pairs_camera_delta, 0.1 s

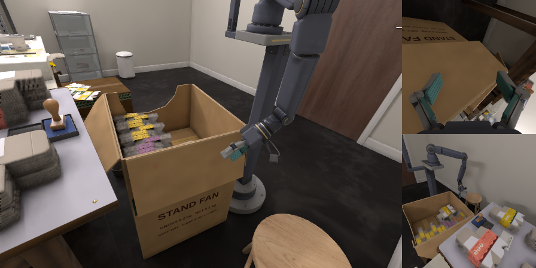R 89 82 647, -76 62 20, -40 -20 -90, 96. Camera 1059, 7 -83 -56

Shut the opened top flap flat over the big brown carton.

position x=+39 y=+11 z=+36 rotation rx=+3.9 ry=-3.6 rz=-2.2
